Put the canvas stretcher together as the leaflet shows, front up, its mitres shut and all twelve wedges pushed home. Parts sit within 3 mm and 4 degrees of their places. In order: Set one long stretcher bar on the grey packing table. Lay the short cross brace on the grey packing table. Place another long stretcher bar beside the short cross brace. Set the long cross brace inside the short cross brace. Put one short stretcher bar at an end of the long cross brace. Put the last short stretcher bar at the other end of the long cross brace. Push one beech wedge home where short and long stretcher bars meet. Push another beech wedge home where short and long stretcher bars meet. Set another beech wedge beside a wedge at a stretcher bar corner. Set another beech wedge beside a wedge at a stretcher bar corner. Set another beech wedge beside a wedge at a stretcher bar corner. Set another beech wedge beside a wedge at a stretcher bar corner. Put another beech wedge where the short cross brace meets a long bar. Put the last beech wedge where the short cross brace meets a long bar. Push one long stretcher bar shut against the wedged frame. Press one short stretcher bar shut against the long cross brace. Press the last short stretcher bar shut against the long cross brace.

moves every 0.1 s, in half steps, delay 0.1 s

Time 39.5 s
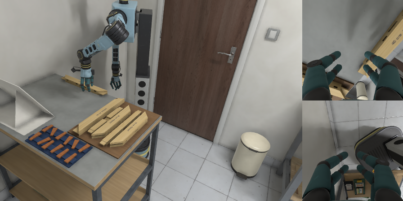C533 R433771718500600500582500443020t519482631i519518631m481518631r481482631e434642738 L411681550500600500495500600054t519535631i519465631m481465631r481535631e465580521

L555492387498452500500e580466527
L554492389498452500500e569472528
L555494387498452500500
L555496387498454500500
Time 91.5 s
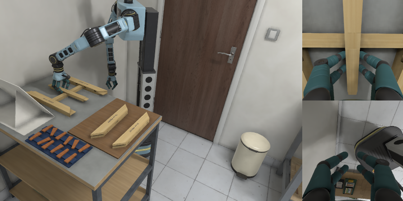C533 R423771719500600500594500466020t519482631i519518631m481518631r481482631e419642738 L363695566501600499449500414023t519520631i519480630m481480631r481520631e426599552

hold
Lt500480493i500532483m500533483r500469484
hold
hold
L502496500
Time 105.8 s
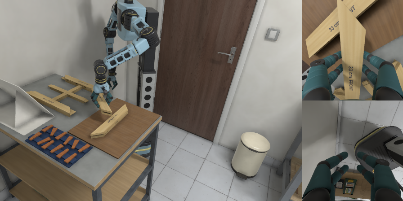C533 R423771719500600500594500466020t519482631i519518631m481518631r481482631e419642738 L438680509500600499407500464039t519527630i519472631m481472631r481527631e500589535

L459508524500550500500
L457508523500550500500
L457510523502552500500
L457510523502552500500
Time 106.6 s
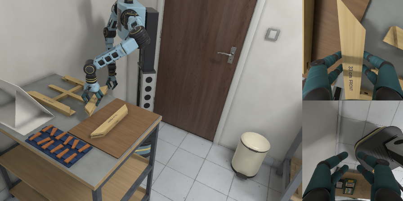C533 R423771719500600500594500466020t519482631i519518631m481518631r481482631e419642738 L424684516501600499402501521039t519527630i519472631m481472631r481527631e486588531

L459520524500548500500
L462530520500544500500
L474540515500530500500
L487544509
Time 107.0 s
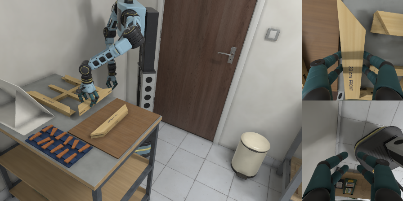C533 R423771719500600500594500466020t519482631i519518631m481518631r481482631e419642738 L417688519500600499411501546039t519527630i519472631m481472631r481527631e478589530

L497532506
hold
Lt500483496i500530488r500472490
hold
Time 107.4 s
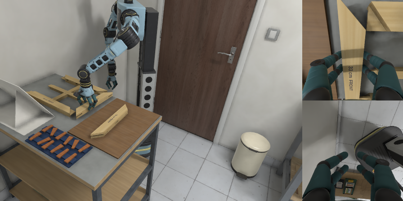C533 R423771719500600500594500466020t519482631i519518631m481518631r481482631e419642738 L416693520500600499413501550039t519527630i519472631m481472631r481527631e475590530

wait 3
L502496502
hold
hold
L502504502502502498500
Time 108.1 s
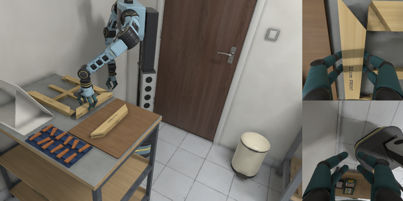C533 R423771719500600500594500466020t519482631i519518631m481518631r481482631e419642738 L416693520500600499413500550039t519528631i519473631m481473631r481528631e475590530

L502512502504504498500
L502512502
L500508504
L493502507
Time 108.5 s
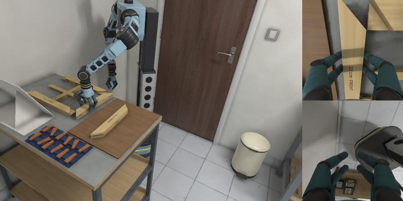C533 R423771719500600500594500466020t519482631i519518631m481518631r481482631e419642738 L416695520501600501414500551039t519528631i519473631m481473631r481528631e473590530

L487498513
L482496514
L480496516
L478498516
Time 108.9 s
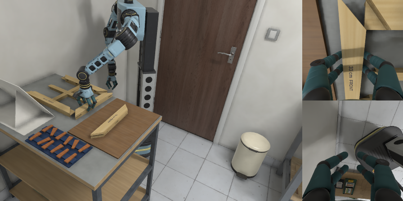C533 R423771719500600500594500466020t519482631i519518631m481518631r481482631e419642738 L414696521501600501414500551039t519528631i519473631m481473631r481528631e471590530

L476498517
L478496516
L478496516
L480496514
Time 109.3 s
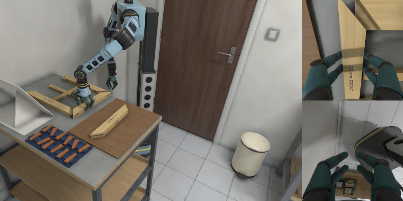C533 R423771719500600500594500466020t519482631i519518631m481518631r481482631e419642738 L410696524501600501414500552039t519528631i519473631m481473631r481528631e467591531

L482496514
L483496512
L485496510
L489496507
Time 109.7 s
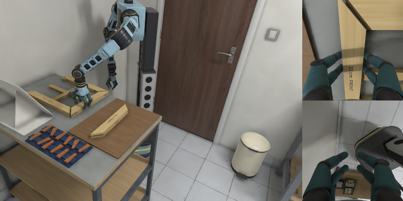C533 R423771719500600500594500466020t519482631i519518631m481518631r481482631e419642738 L407696525501600501414500551039t519528631i519473631m481473631r481528631e465591531

L495496506
hold
hold
L502498504t500487497i500522493m500522493r500478494
Lt500495499i500508498m500508498r500492498
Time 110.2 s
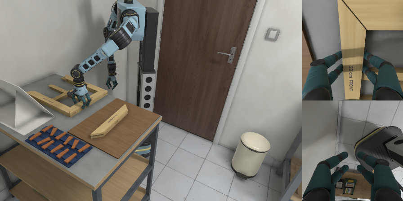C533 R423771719500600500594500466020t519482631i519518631m481518631r481482631e419642738 L406696526501600501414500551040t519528631i519472631m481472631r481529631e464591531

Lt500501500i500499500m500499500r500501500
Lt500503500i500497500m500497500r500503500
Lt500505500i500495500m500495500r500505500
Lt500506500i500494500m500493500r500506500
hold
Lm500497500r500503500
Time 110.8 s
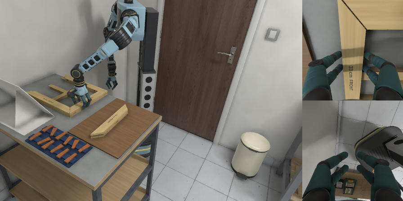C533 R423771719500600500594500466020t519482631i519518631m481518631r481482631e419642738 L406695526501600501414500551051t519534631i519467631m481467631r481533631e464591531

Lr500501500
hold
L502494500
L502476500
L504452500
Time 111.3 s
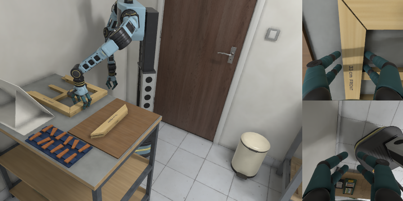C533 R423771719500600500594500466020t519482631i519518631m481518631r481482631e419642738 L406695526501600501414500551054t519535631i519465631m481465631r481535631e465591531

L512430497
L527420491
L557426478500498500500
L584438465
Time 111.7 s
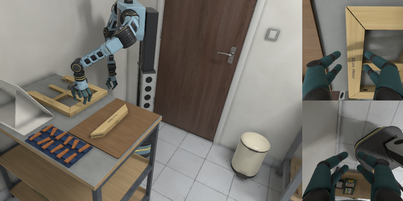C533 R423771719500600500594500466020t519482631i519518631m481518631r481482631e419642738 L409683525500600501414500551054t519535631i519465631m481465631r481535631e475588530

L603450455500496500500
L614460450500496500500
L618470449500494500500
L622478449
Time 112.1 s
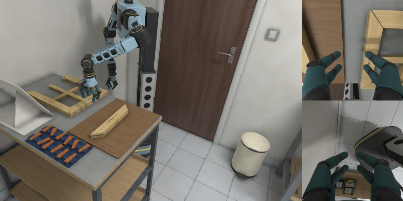C533 R424771719500600500594500466020t519482631i519518631m481518631r481482631e419642738 L427676517499600501413499549054t519535631i519465631m481465631r481535631e494587533

L622486449498494498500
L622494449e584500539
L620504449498494500500e576502540
L618516449
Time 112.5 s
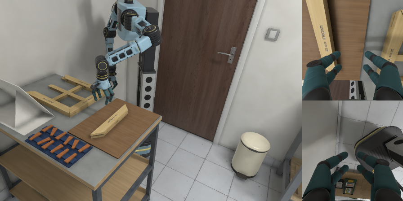C533 R423771719500600500594500466020t519482631i519518631m481518631r481482631e419642738 L446675508500600500412500547054t519535631i519465631m481465631r481535631e509587539

L610534454498496500500
L595548460498496500500
L563540475
L536522488
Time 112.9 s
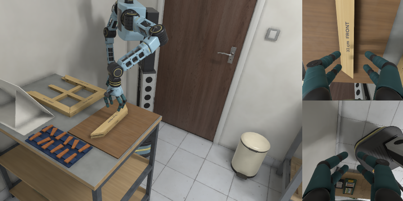C533 R424771719500600500594500466020t519482631i519518631m481518631r481482631e419642738 L461680502499600500411499545054t519535631i519465631m481465631r481535631e514587542

hold
hold
hold
hold
L498518502
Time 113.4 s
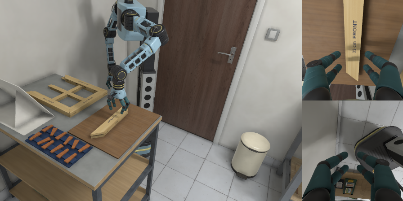C533 R423771719500600500594500466020t519482631i519518631m481518631r481482631e419642738 L464682501499600499410500545054t519535631i519465631m481465631r481535631e514587543

L498536500500502498500
L498548500e472512483
L498548500e472512483
L498542502e472508483
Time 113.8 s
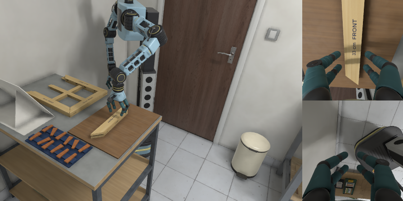C533 R423771719500600500594500466020t519482631i519518631m481518631r481482631e419642738 L464688500500600500411500545054t519535631i519465631m481465631r481535631e510588540

L500536502
L502522504
hold
L502502502
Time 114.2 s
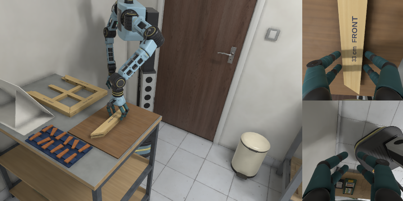C533 R424771719500600500594500466020t519482631i519518631m481518631r481482631e419642738 L463693500500600500411500545054t519535631i519465631m481465631r481535631e507589539

hold
hold
hold
Lt500495500i500505500m500505500r500495500
hold
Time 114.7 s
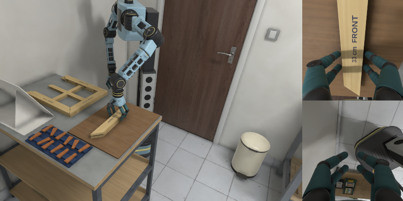C533 R423771719500600500594500466020t519482631i519518631m481518631r481482631e419642738 L463694500500600500411500545054t519535631i519465631m481465631r481535631e507589538

Lt500495500m500505500r500495500
Lt500495500i500505500m500505500r500495500
Lt500495500i500504500m500505500r500495500
Li500505500m500505500r500495500
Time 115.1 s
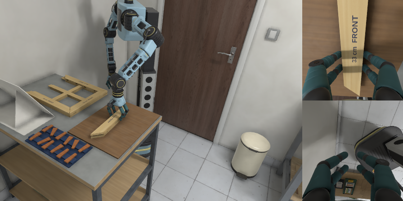C533 R423771719500600500594500466020t519482631i519518631m481518631r481482631e419642738 L463694500500600500411500545042t519528631i519470631m481470631r481529632e507589538

Lt500495499i500509499m500510498r500490498
Lt500483494i500527491m500528490r500473490
Lt500473489i500541481m500541480r500459480
Lt500474490i500539482m500539481r500461481
Lt500477492i500536484m500537484r500464484
Lt500479493i500534485m500535485r500466485
Lt500480494i500533487m500533487r500468487
Lt500481494i500532487m500532487r500469487
L500488502i500531488r500469488
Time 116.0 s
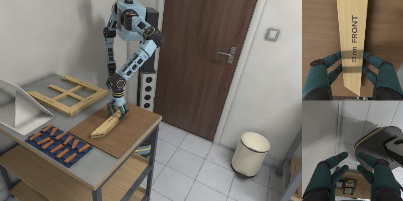C533 R423771719500600500594500466020t519482631i519518631m481518631r481482631e419642738 L463694500500600500411500545039t519526630i519472631m481472631r481527631e507589538

L500470502m500531488r500470488
L500448502
L502428504t500482494
L502432502
